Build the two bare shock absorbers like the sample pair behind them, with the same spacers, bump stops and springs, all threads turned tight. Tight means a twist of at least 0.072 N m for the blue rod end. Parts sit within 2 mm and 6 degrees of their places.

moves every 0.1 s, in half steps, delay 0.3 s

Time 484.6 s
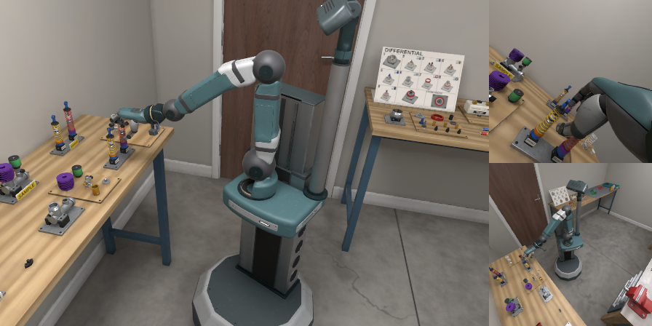C532 R394662543447584511418446518025t515519624i514575625m506543574e520587519

R484500495500498500500i500502501
R485500501i500504501
R488500508500502500500i499505501
R494500513i499504500
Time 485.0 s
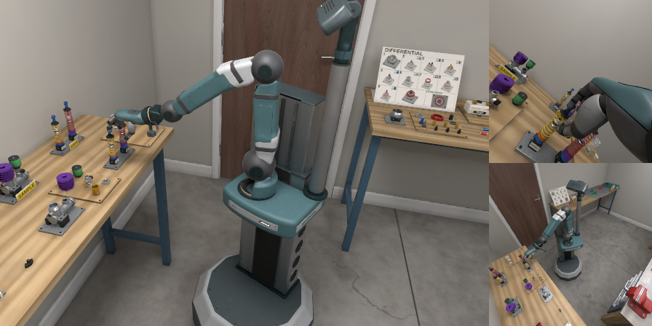C532 R392662540447584510417446515022t515519624i516569625m506543574e518587520

R501500515500504500500i499505500
R506500517
R512500517500504500500i498504500
R517500513
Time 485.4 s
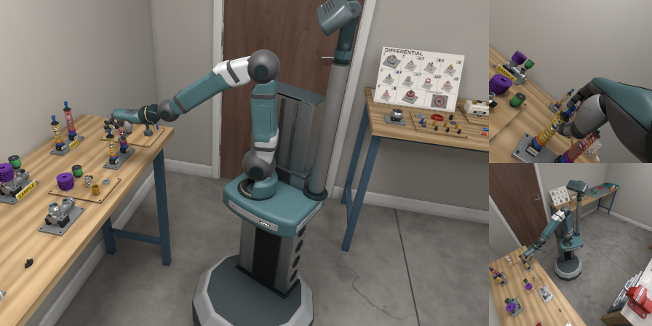C532 R390662541447584510417446516023t515519624i516571625m506543574e516587520

R519500506i498497499
R519500500i499494499
R515500493i500492500
R508500487i501492500
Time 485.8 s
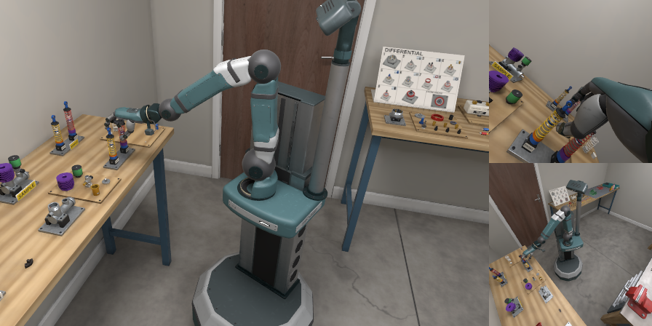C532 R392662544447584512418446518028t515519624i514581626m506543574e518587520

R501500485500496500500i502492500
R494500483
R489502480499496498500i502496500
R484502484499496498500
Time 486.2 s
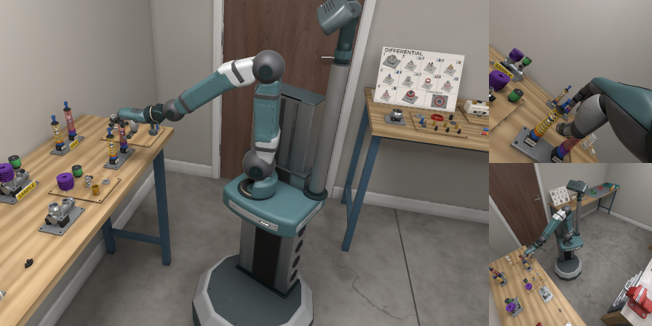C532 R394662543447584511418446518026t515519624i514576625m506543574e520587519

R483502493i500501500
R485500499i500503500
R490500501i500505500
Ri499506501
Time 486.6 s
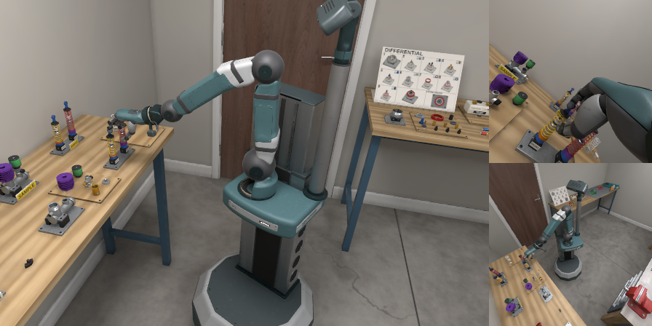C532 R392662540447584510417446516022t515519624i516569625m506543574e519587520

hold
Ri499504501
Ri499503500
Ri499503500
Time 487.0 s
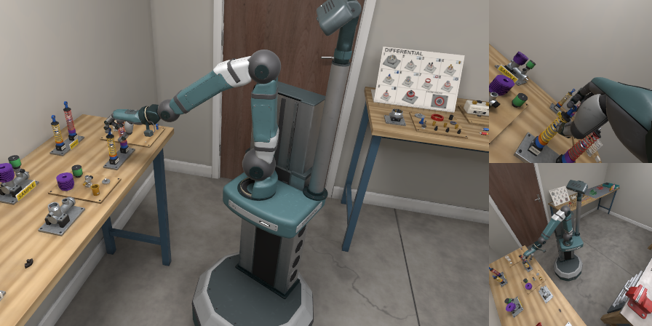C532 R390662540447585510417447516023t515519624i516571625m506543574e517587520

hold
R497500505i499503500
R496500512500502500500
R499500517500504500500
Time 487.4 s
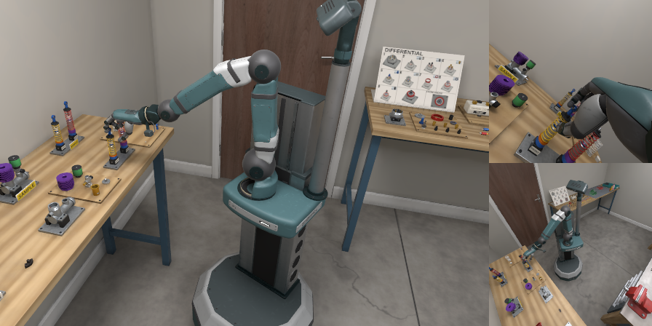C532 R390662539447585510417447516024t515519624i515574625m506543574e517587520

R506500517
R511500515501504502500i499500500
R516500511i499498500
R518500505500502500500i499495499
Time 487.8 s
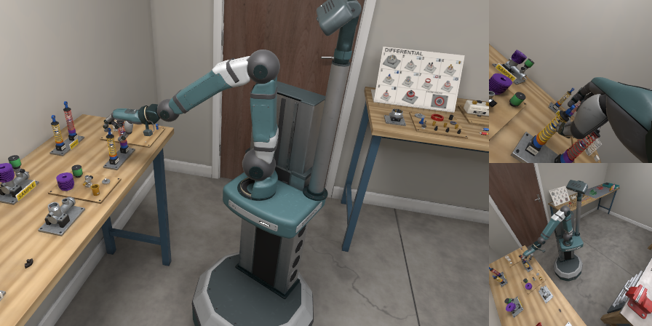C532 R390662541448585510417447517026t515519624i515576626m506543574e516587520

R517500501i500493499
R515500493i501492499
R508500487500498500500i502493500
R501500483500496500500i502494500
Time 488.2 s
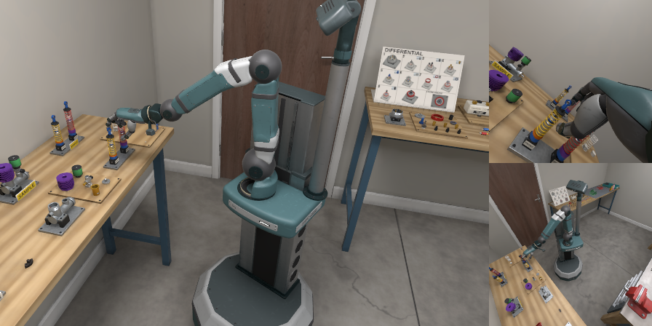C532 R392662544447584512418446518028t515519624i513581626m506543574e518587520

R494500483500496500500
R488500483500496500500
R486500488500496500500
R484500495i500502501
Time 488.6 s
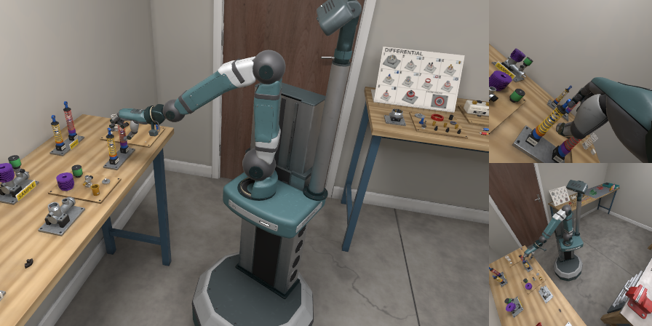C532 R394662542447584511418446517024t515519624i515573625m506543574e520587519

R483500499i500503501
R487500504500500500500i500504501
R493500511500502500500i499504500
R499500515500504500500i499504500
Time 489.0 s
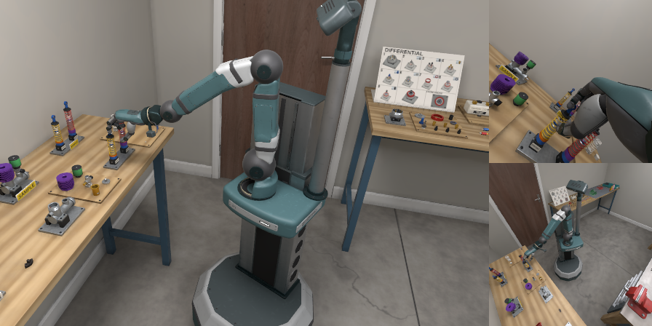C532 R392662539447584510417446516022t515519624i516569625m506543574e518587520

R504500518500504500500
R510500518500504500500i498503500
R516498516
hold
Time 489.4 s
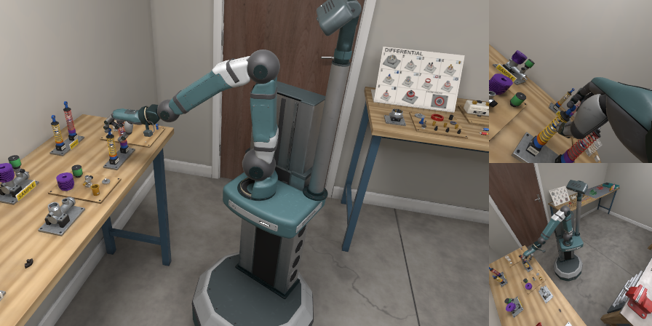C532 R390662541447584510417446516024t515519624i516573625m506543574e516587520

R508500504i499494499
Ri500493499
Ri501491499
R504500501500500500500i501491499
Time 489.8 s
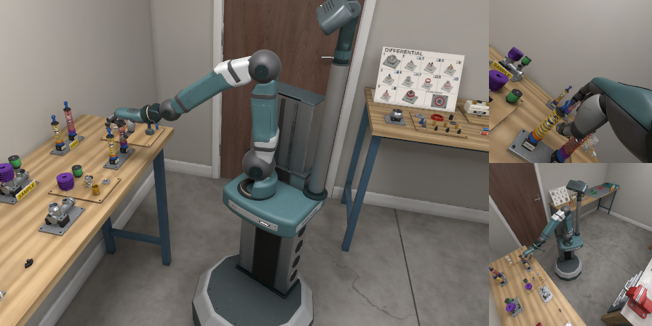C532 R391662544448584512418446518028t515519624i514581626m506543574e517587520

R505490503501500496500i501490499
R504478505504498488500i502489499
R503468501514492472500i502489499
R501464497519484456500i501493500
R499470498522476446500i500502501
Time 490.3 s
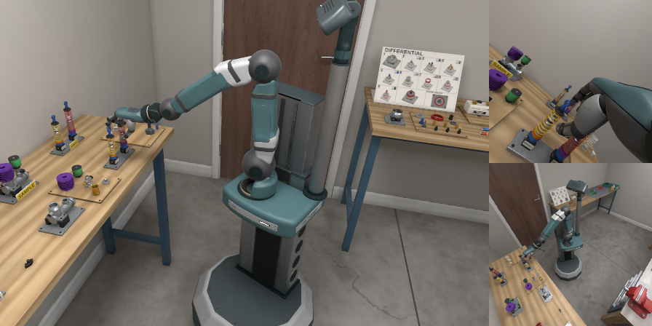C532 R392662544449585512417447518027t515519624i514579625m506543574e518587520

R497478499524470439500i499505501
R494484496522464438500
R494486496518462439500
R492488496514460441500i500501500
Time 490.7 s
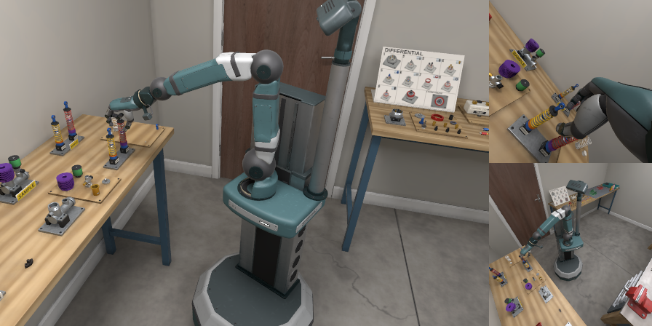C532 R393655545474594520404473502022t515519624i516569625m506543574e517587520

R491490497512456441500
R488492496508454442500
R490494495503454444500
R491506497500458449500
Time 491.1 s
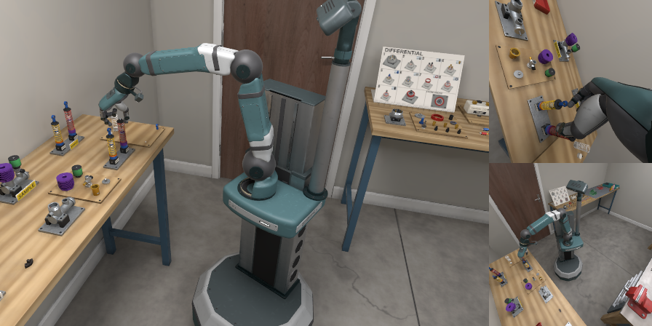C532 R393652544510594532406519473024t515519624i515574626m506543574e501589523

R491516499497466459500
R494522500498480475500
R497524499499492490500
R496514501
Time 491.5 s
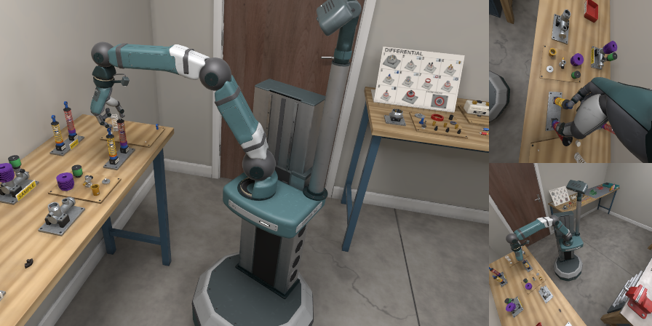C532 R391651544534584543436554446025t515519624i515574626m506543574e478598526

R490504503500504500500
R488502502500526500500
R489502499500548500500
R491500499500558500500
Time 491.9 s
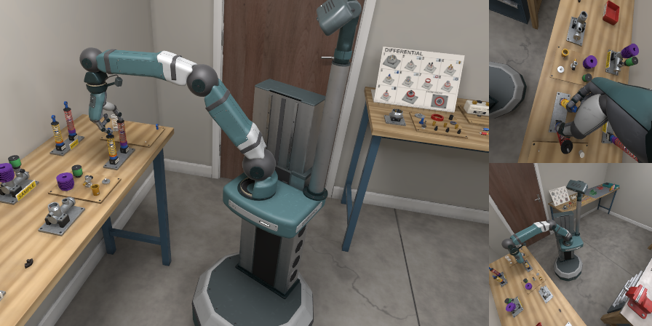C532 R390655544539580546448560439025t515519624i515574626m506543574e470603527

R492500501500560500500i498502500
R492500502501562502500i498503500
R493500504501562502500i497504500
R494498506501562502500
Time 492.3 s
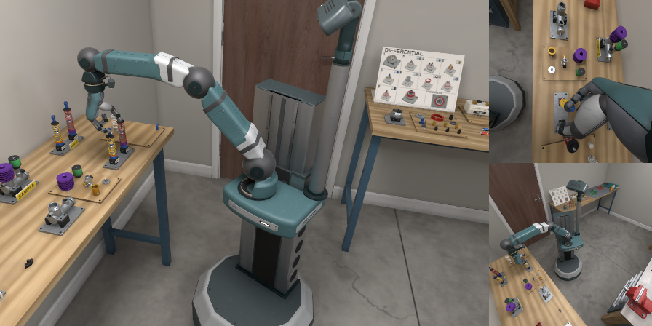C532 R389655543551580532433561457024t515519624i517572625m506543574e467605528

R492498509501562502500i497505500
R495500510501562502500
R496500512501562502500i496505500
R498500513501562502500i496505500
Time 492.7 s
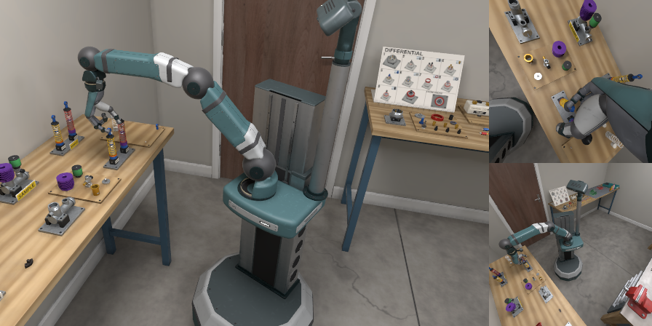C532 R389655542560579507421561491024t515519624i517572625m506543574e467606529

R501498515501558502500i495506500
R501498516500538500500
R501498516500518500500i494507499
Ri494508499
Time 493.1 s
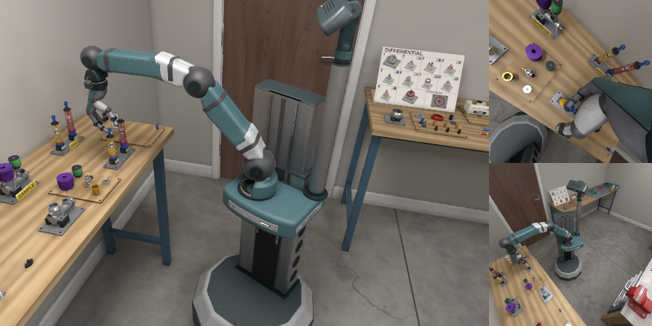C532 R388655540557580481425560526023t515519624i517572625m506543574e468605530

R504498518
Ri493508500
R504498513500502500500
Ri492508500
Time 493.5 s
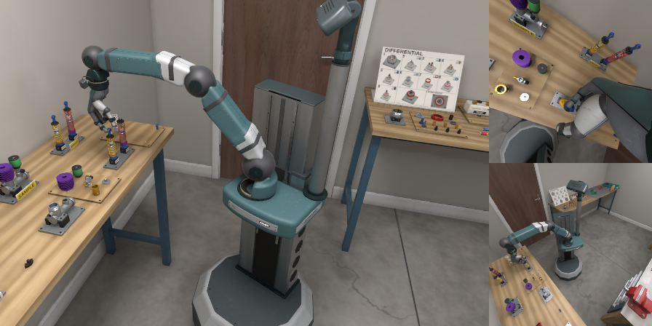C532 R387655540553580472430560538024t515519624i517572625m506543574e468605530

R504500511t501506500i496500500
R501500502500502500500t501502500i498501500
R497498490500500500500t500506499i499496499m500500499
R497490490500498500500t500509498i500490498m501500497
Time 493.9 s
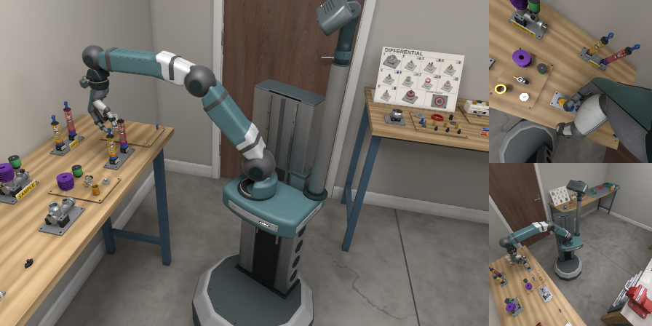C532 R387655540553580472429560537024t515519624i516573625m506543574e469605530

R498480494t501512498i501487498
R503470501t501510498i501490498m500500497
R505464509501500504500t499498502i499502502m500500503
R513470532502500508500t499493502i499507502
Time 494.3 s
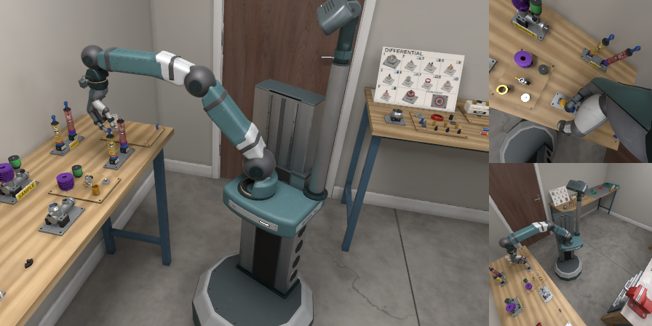C532 R387654539553580472429560537015t515526623i515569624m506543573e468605530

R520480554504500513500t500499501i500500501m500501502
R527494575506498519500t500500501i500498500m500501501
R531506589509498522500t500504499i500496499
R535514594511498522500t500499500i500502500
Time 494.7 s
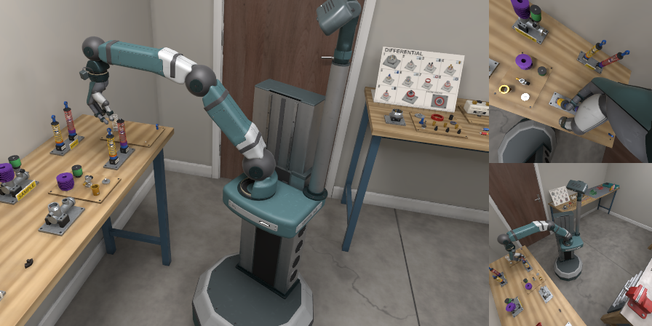C532 R388648542551582473427558537010t515530624i515565625m507543573e470604530

R536520596513498521500t500499500i500501500
R535524594515498520500
R534528592517498520500
R532532592518498517500
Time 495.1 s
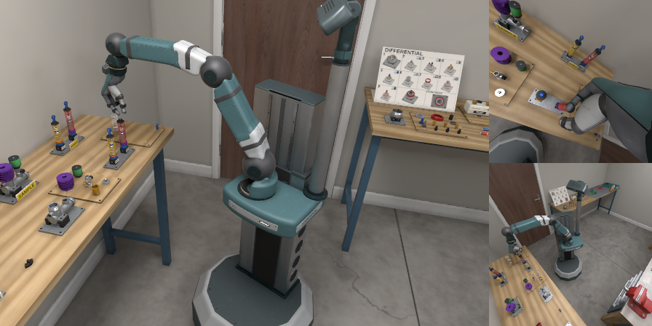C532 R394649563537591480418542539008t515531624i516564625m507544574e485596534

R534536592520498517500
R534540590520498517500
R533544588521498514500
R530550585521498512500
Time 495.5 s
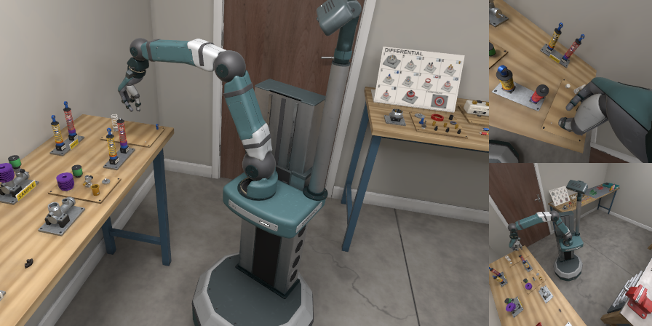C532 R400655581525596490413527542010t515530624i516564625m507544574e492593535

R529554581520498510500
R527558569520498508500
R523560556517498507500
R514556537512500504500
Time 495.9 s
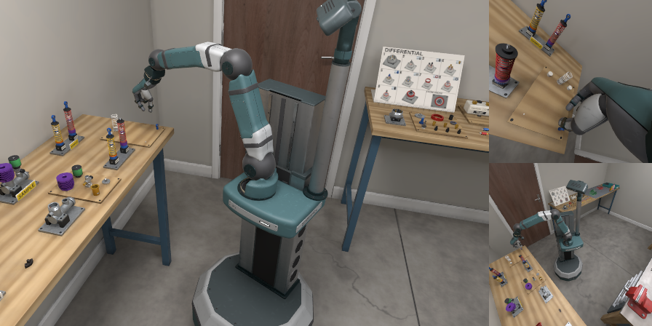C532 R406665600514599506411510544010t515530624i516564625m507544574e496592536

R509548522
R503534510503500501500
R501522504
R503510501
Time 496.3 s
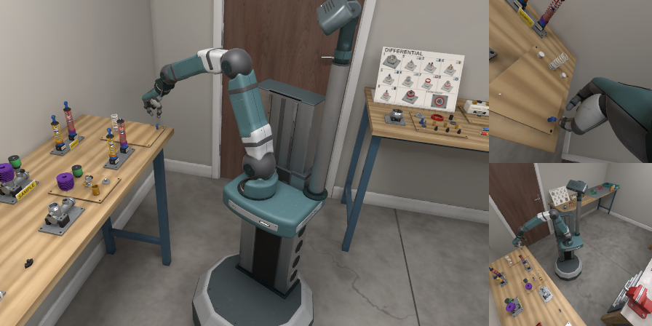C532 R410677612509598517410501544010t515530624i516564625m507544574e496593540

hold
R500500500
hold
hold
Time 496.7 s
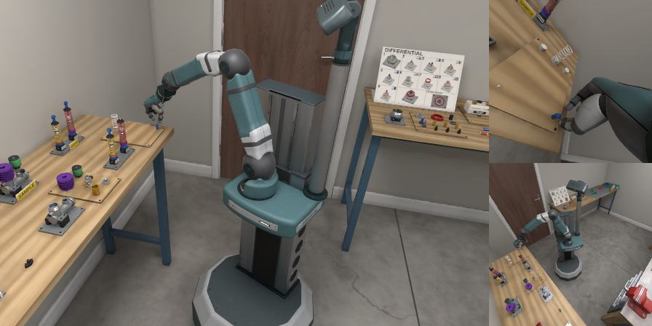C532 R411683614509598519410500544010t515530624i516564625m507544574e494594541

R498506501
R498516501
R498524501
R500526500
R500520500
R500512500t500504500i500498500
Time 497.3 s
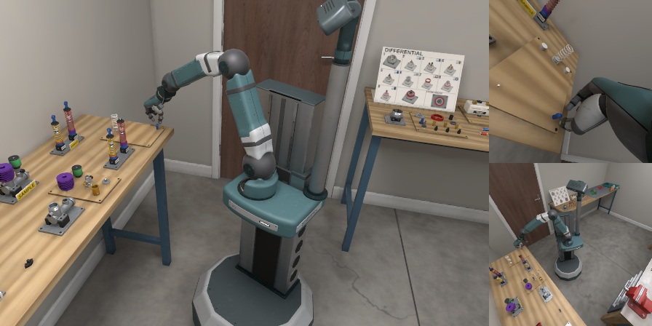C532 R411685614509598519410500544010t515530624i516564625m507544574e493594543

R500508500
Rt500504500i500497500
Rt500504500
Ri500497500
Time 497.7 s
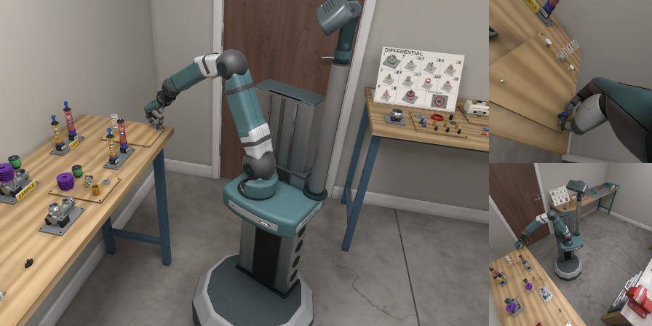C532 R411689614509598519410500544009t515531624i516564625m507544574e492595543

Rt500504500
Rt500504500i500497500
Rt500504500
Rt500504500i500497500
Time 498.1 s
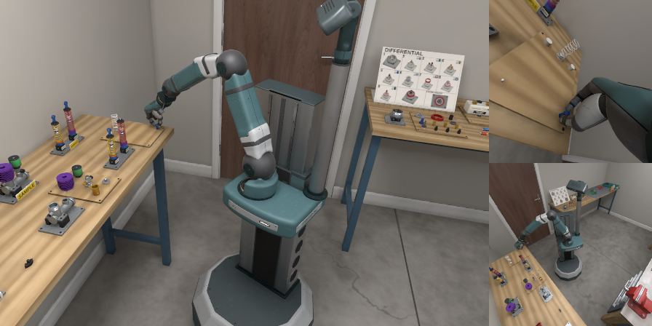C532 R411689614509598519410500544002t515536624i516561625m507544574e492595543

Rt500501499i500499500
Rt500506497i501495498m500500498
Rt501511496i502490496m500500497
R500492500t501512496i502489496m500500497
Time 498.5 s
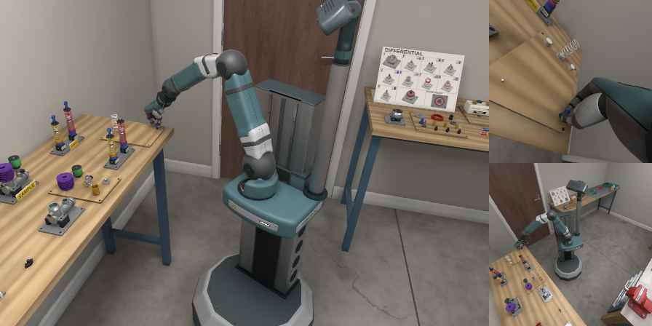C532 R411689614509598519410500544000t515539625i516559625m507544574e492595543

R499478498m500500497
R497460490500498500500m500500497
R491446478500494500500t501510496m500500497
R482436458500490500500m500500497
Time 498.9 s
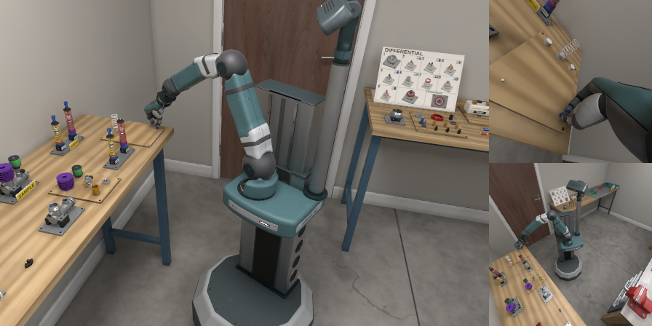C532 R411689614509598519410500544000t516540624i516557625m507544572e492595543

R474432441500488500500
R471436430500486500500m500500497
R468440422499484498500
R464442417499482498500m500500497
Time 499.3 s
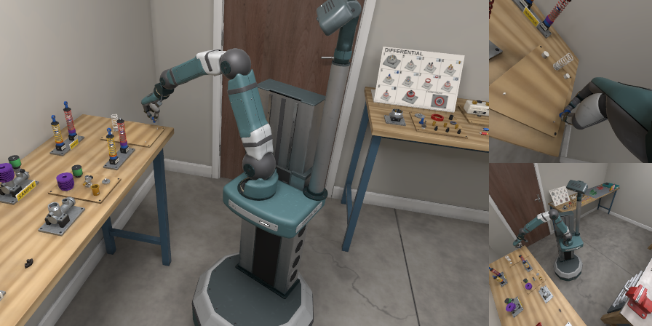C532 R408678609508598519408500540000t516540624i516557625m507544568e496593539

R462446416500482500500
R464450415500482500500
R464452415500482500500
R464458417498482501500
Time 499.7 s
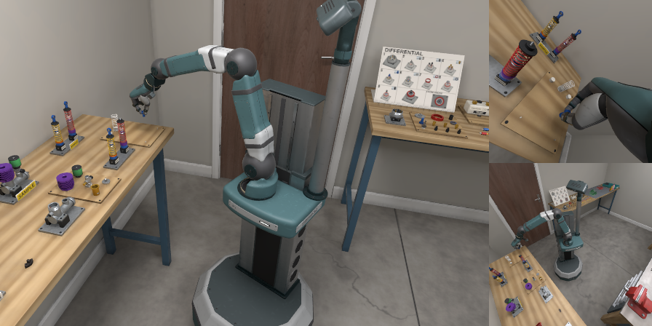C532 R402664593506598520404500529000t516540623i516557625m507544565e500590532

R466464423498484501500
R472472435500486500500
R477482449500490500500
R485496467498494501500
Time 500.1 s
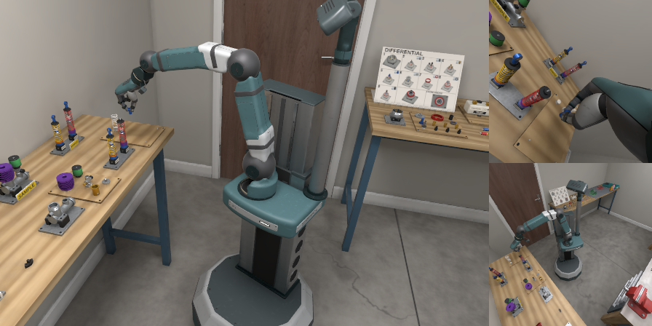C532 R394653575503598521401500515000t516540623i516557625m507544564e502589527

R492504484
R498504492500498500500
hold
hold
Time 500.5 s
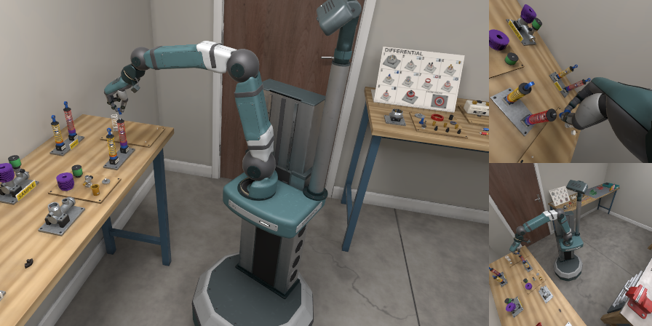C532 R389650565501598521400500507000t516540623i516557625m507544564e501589526

hold
R502504499496504501500
R504508499494506502500
R503510501496506501500
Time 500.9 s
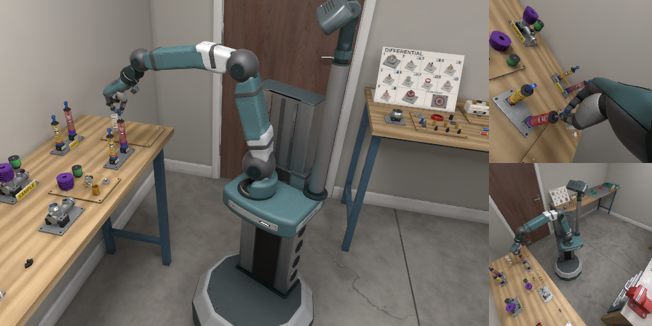C532 R389650564501598521400500506000t516540623i516557625m507544564e501589526

R501510502
R500510500
R500508500
R502508499
